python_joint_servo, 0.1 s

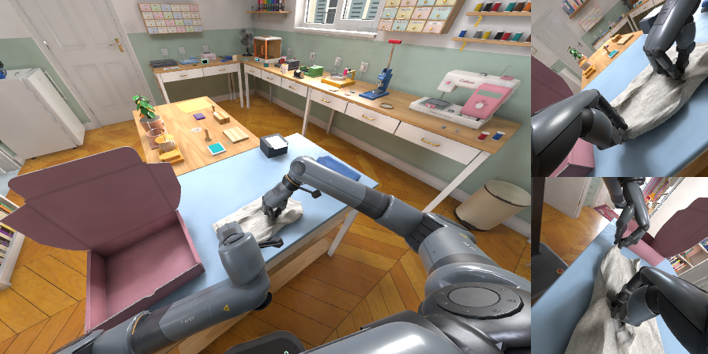R joints 30 53 -35 106 93 -75 -59, 498 -148 20, 0 4 -100, -15 99 4, 0, tips 16 38 124, 24 52 125, 6 49 125, -13 48 121. L joints 24 24 -70 126 -11 -111 86, 400 2 51, 6 2 -100, -97 -24 -6, 0, tips 16 -38 124, 24 -51 125, 6 -52 125, -13 -47 121. Torso joints 579. Base. Head -14 43. Camera 130 -21 579, 71 -18 -68, -25 -97 0
right.servo_j([0.522, 0.923, -0.608, 1.844, 1.631, -1.306, -1.030])
right.gripper.move(0.000)
right.move_thumb(0.016, 0.038, 0.124)
right.move_index(0.024, 0.052, 0.125)
right.move_middle(0.006, 0.049, 0.125)
right.move_ring(-0.013, 0.048, 0.121)
left.servo_j([0.427, 0.412, -1.215, 2.207, -0.188, -1.942, 1.500])
left.gripper.move(0.000)
left.move_thumb(0.016, -0.038, 0.124)
left.move_index(0.024, -0.051, 0.125)
left.move_middle(0.006, -0.052, 0.125)
left.move_ring(-0.013, -0.047, 0.121)
torso.move(0.579)
base.move(0.000, 0.000, 0.000)
head.move(-0.250, 0.750)

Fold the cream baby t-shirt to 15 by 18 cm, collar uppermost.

right.servo_j([0.523, 0.924, -0.606, 1.844, 1.633, -1.308, -1.030])
right.move_thumb(0.019, 0.061, 0.115)
right.move_index(0.023, 0.038, 0.120)
right.move_middle(0.006, 0.041, 0.122)
left.move_thumb(0.021, -0.067, 0.111)
left.move_index(0.022, -0.034, 0.118)
left.move_middle(0.006, -0.044, 0.120)
left.move_ring(-0.012, -0.048, 0.121)
head.move(-0.248, 0.749)
